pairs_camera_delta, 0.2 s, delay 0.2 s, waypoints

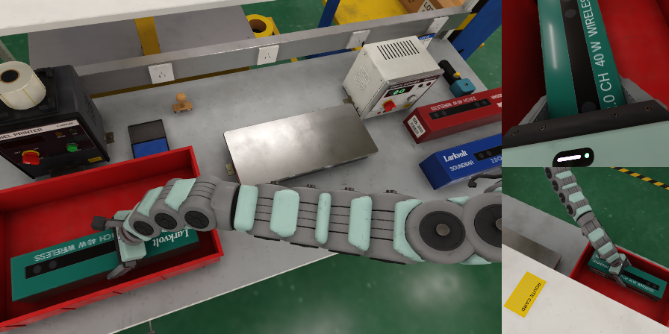R -356 220 771, -62 50 60, -34 -86 38, 99. Base. Camera 867, 11 -43 -90

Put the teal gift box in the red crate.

position x=-1 y=+1 z=+0 rotation rx=-0.1 ry=+0.1 rz=+0.2 grip=+11 | base forward=+0 left=+0 turn_left=+0.0
